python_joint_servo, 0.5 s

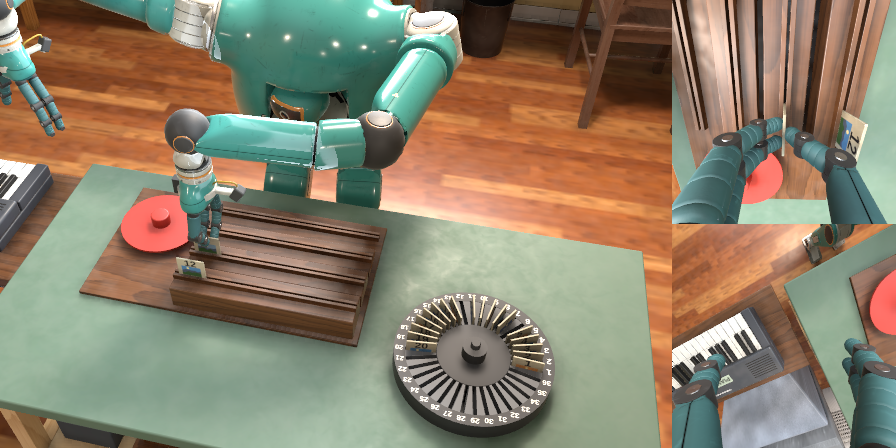R joints -48 83 90 114 -74 105 131, 272 -522 192, 0 0 -100, 48 88 0, 126, tips 0 -75 146, 12 74 147, -12 74 147. L joints 118 16 -69 77 -91 95 80, 456 -136 93, 1 0 -100, 100 -10 1, 0, tips 0 9 147, 12 -9 148, -12 -8 148. Torso joints 390. Base. Camera 1322 217 1039, -70 -9 -71, -14 99 0
right.servo_j([-0.834, 1.455, 1.569, 1.995, -1.293, 1.828, 2.285])
right.gripper.move(0.126)
right.move_thumb(0.000, -0.075, 0.146)
right.move_index(0.012, 0.074, 0.147)
right.move_middle(-0.012, 0.074, 0.147)
left.servo_j([2.055, 0.287, -1.210, 1.337, -1.588, 1.662, 1.389])
left.gripper.move(0.000)
left.move_thumb(0.000, 0.009, 0.147)
left.move_index(0.012, -0.009, 0.148)
left.move_middle(-0.012, -0.008, 0.148)
torso.move(0.390)
base.move(0.000, 0.000, 0.000)

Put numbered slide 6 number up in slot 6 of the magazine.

right.servo_j([-0.834, 1.455, 1.569, 1.996, -1.293, 1.828, 2.286])
left.servo_j([2.033, 0.462, -1.158, 1.496, -1.539, 1.696, 1.460])
left.move_thumb(0.000, -0.025, 0.123)
left.move_index(0.012, 0.017, 0.132)
left.move_middle(-0.012, 0.019, 0.131)
